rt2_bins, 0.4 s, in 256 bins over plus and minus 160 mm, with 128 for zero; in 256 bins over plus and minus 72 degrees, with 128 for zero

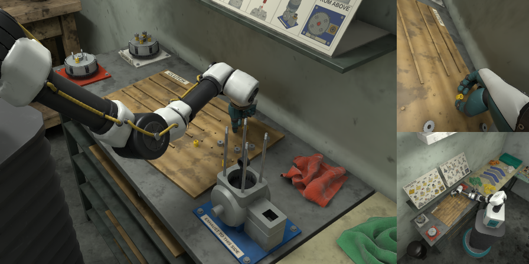R 558 -429 32, 0 0 -100, 97 23 0, 20, tips 15 29 124, 24 64 125, 6 64 125, -10 41 66, -21 39 60. Base. Camera -381 -704 759, 73 31 -61, 39 -92 0

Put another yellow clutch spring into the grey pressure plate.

0 128 128 128 128 128 128 236 128 130 128 128 125 128 128 125 128 128 128 128 128 128 128 128 128 128
